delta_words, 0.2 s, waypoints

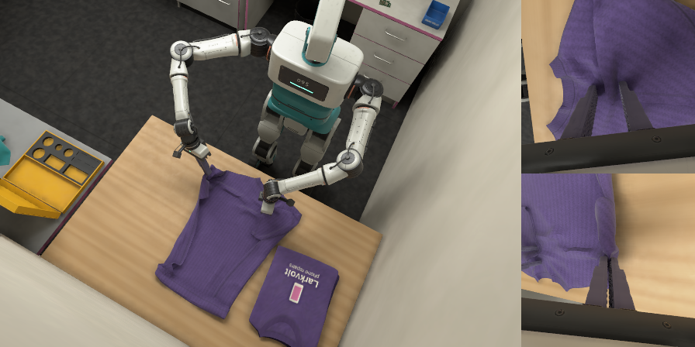R -105 1553 700, 32 91 -27, -68 42 60, 4. L 158 1637 577, 2 100 9, -22 10 -97, 36. Base. Camera 2456, 7 91 41, 100 -8 0

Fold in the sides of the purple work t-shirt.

R near 1 open 1 L down 2 tipaway 0 close 5 B501500500
